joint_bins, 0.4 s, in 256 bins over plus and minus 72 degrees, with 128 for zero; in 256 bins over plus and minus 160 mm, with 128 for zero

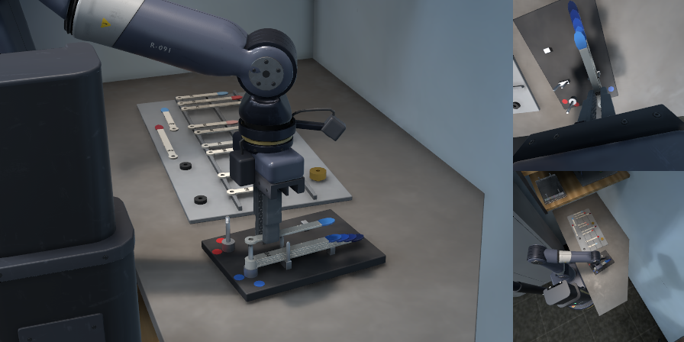R joints 110 3 105 0 72 -28, -44 -277 857, 0 1 -100, -99 -13 0, 11. Torso joints 293. Base. Camera -954 25 1402, 86 -27 -43, -31 -95 -1

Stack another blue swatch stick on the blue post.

128 129 130 128 125 128 0 128 128 128 128
